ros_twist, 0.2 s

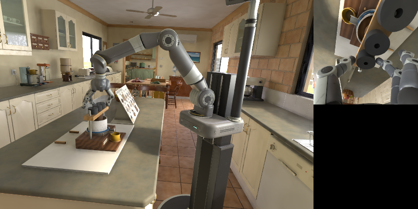R 590 -329 1140, -4 -25 -97, 98 -18 0, 58, tips 0 -42 176, 30 99 174, 0 39 178, -30 99 174. Base. Camera 793 796 1426, -46 -85 -24, -89 46 5

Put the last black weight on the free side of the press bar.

twist: {linear: {x: 0.002, y: -0.001, z: 0.000}, angular: {x: 0.00, y: 0.00, z: 0.00}}
gripper: {position: 0.064}
thumb: {thumb_x: 0.000, thumb_y: 0.000, thumb_z: 0.000}
index: {index_x: 0.000, index_y: 0.052, index_z: -0.035}
middle: {middle_x: 0.000, middle_y: 0.000, middle_z: 0.000}
ring: {ring_x: 0.000, ring_y: 0.045, ring_z: -0.033}
cmd_vel: {linear: {x: 0.000, y: 0.000}, angular: {z: 0.00}}
